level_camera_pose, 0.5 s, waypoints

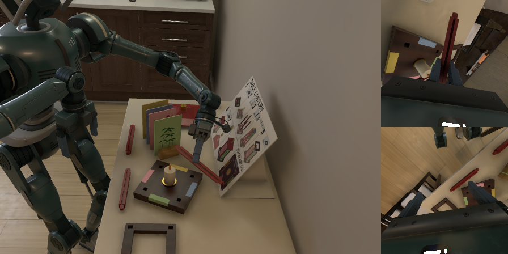R -298 657 837, 0 100 0, 48 0 88, 110. L 55 755 891, -20 68 -70, 5 -71 -70, 19. Base. Camera 895, 3 57 82, 100 -5 0
R425664459500600500548500588110 L514689473480568430505429430019 B500500500

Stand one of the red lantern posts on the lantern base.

L509684465473556422561447441000
